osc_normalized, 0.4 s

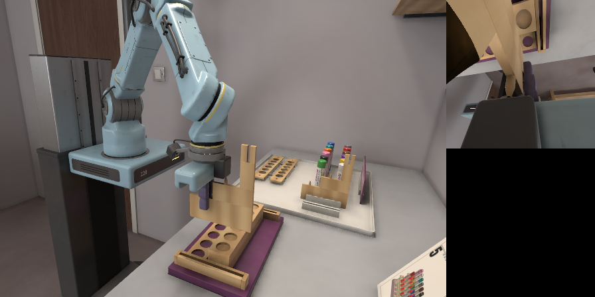R 550 -277 135, 2 0 -100, 0 -100 0, 5. Base. Camera 773 -691 382, -40 87 -28, 90 43 4

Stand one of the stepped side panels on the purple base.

[-0.129, -0.254, -0.241, -0.001, -0.008, 0.015, 1.00, 0.000, 0.000, 0.000]
